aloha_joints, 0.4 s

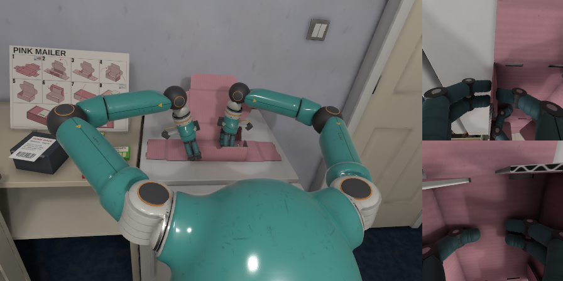R joints 123 48 -75 87 -78 87 69, 544 -28 3, -4 12 -99, -100 4 5, 33, tips 0 -25 129, 12 24 130, -12 25 131. L joints 120 72 -72 115 -73 72 68, 477 83 31, 3 -35 -94, 100 -3 5, 4, tips 0 12 127, 12 -8 129, -12 -9 128. Torso joints 321. Base. Camera -311 214 627, 81 -18 -55, -15 -98 11
[2.092, 1.251, -1.255, 2.002, -1.267, 1.261, 1.186, 0.03, 0.000, 0.012, 0.127, 0.012, -0.008, 0.129, -0.012, -0.009, 0.128, 2.144, 0.834, -1.307, 1.516, -1.356, 1.524, 1.207, 0.26, 0.000, -0.025, 0.129, 0.012, 0.024, 0.130, -0.012, 0.025, 0.131, 0.321, 0.000, 0.000, 0.000]

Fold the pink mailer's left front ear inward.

[2.092, 1.278, -1.252, 2.044, -1.309, 1.242, 1.200, 0.06, 0.000, 0.015, 0.127, 0.012, -0.011, 0.129, -0.012, -0.012, 0.128, 2.130, 0.833, -1.312, 1.519, -1.360, 1.512, 1.207, 0.33, 0.000, -0.029, 0.132, 0.012, 0.035, 0.136, -0.012, 0.025, 0.131, 0.320, 0.000, 0.000, 0.000]
